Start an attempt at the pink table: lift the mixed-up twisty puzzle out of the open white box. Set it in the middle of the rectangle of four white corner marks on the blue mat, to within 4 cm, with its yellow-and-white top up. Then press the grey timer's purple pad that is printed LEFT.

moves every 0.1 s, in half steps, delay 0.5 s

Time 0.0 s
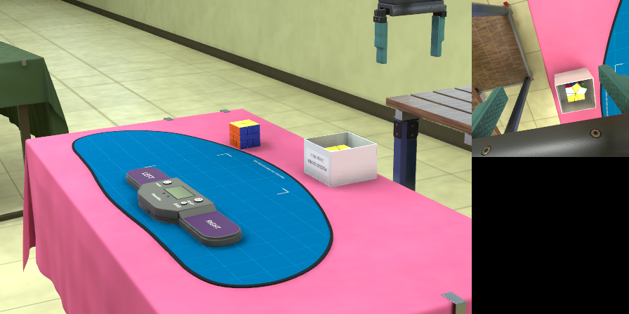C517 R576563606500600500409500459110e639436691

hold
R494506509
R484516522500500500489
R467530542
R455544559500500500487
R445552574
R443558578500500500488
R442562579
R442564579500500500492
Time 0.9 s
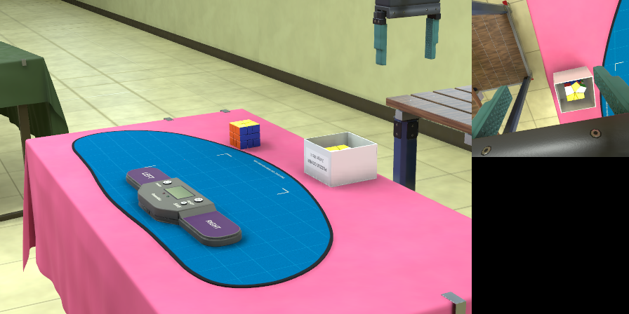C517 R575564608500600500409500459099e638436692

R442566576
R445572574
R451576567
R457578560
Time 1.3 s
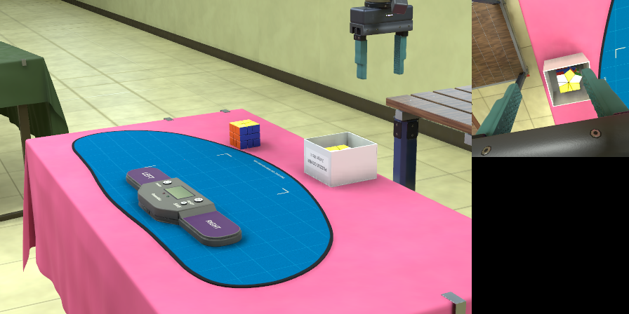C517 R565574622500600500409500459074e632438694

R467570542
R479560526
R491538512
R498518504500498500500
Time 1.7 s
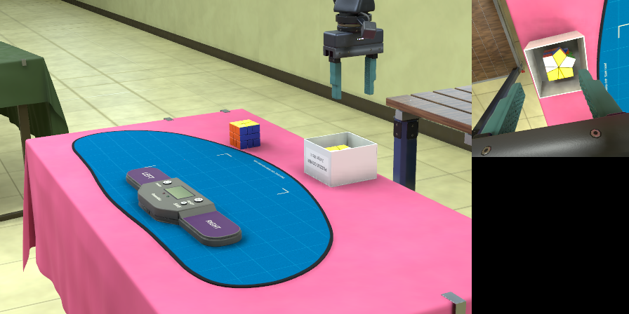C517 R554587636500600500409500459065e623442697

hold
hold
R500502500
R497518502
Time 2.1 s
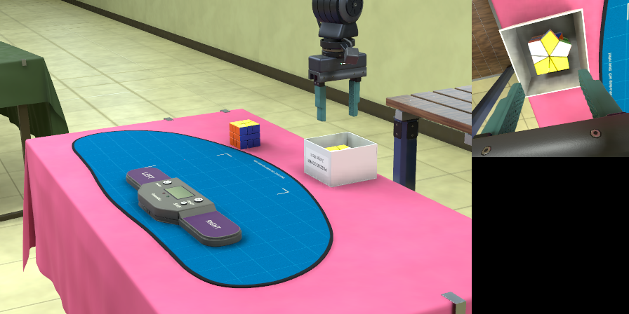C517 R548600643500600500409500459065e614448697

R495538506
R495558506
R498568504
R500566503
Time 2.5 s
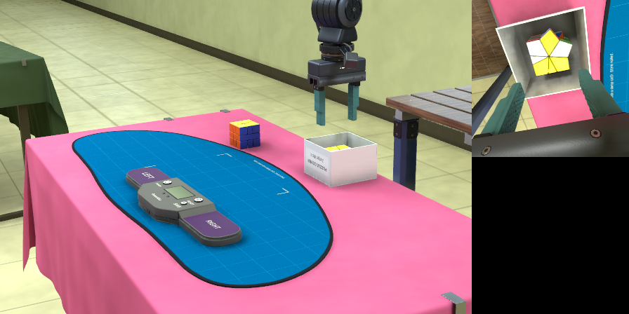C517 R548601643500600500409500458065e613449697

R501554502
R500538500
R500524500
R500514500
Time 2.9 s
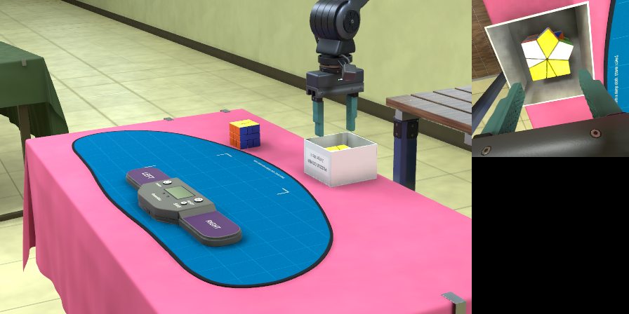C517 R547609644500600500409500458065e609452695

hold
hold
R500498500500500500481
hold
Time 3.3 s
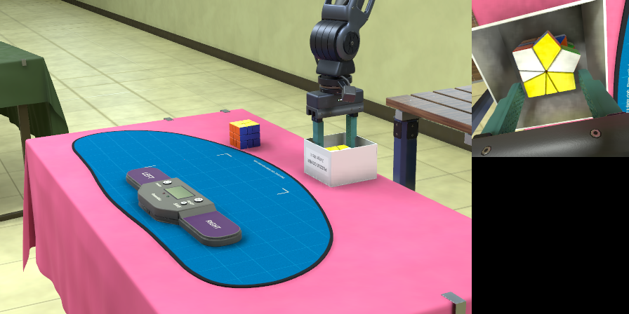C517 R547618644500600500409500458065e604458692

hold
hold
hold
hold
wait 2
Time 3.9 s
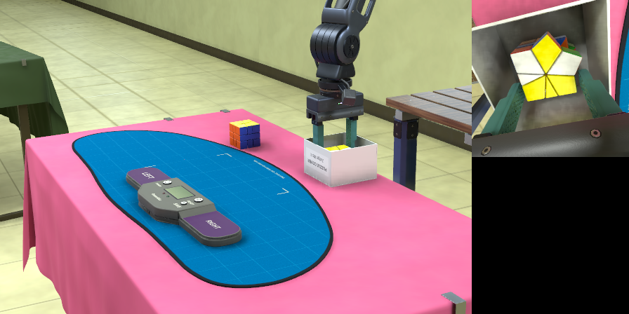C517 R547620644500600500409500458065e603459691

R500480500
R500456500
R500424500
R497404500
R483392500
R462396503
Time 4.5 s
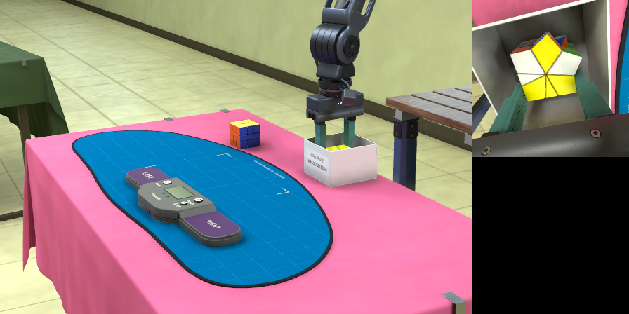C517 R547619644500600500409500458054e603459691

R428424504
R401456505500502500500e466520518
R381482505
R376494505
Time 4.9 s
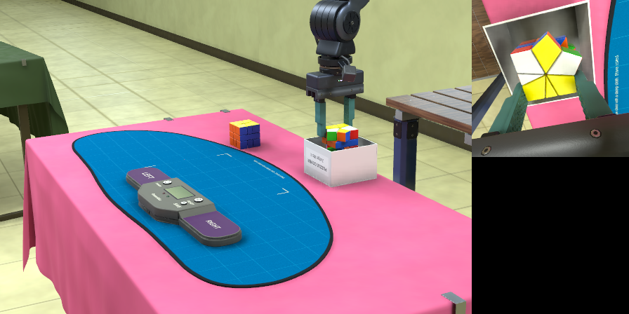C517 R547605644500600500409500458054e609452695

R375500507
R375502507
R375504507
R376508505
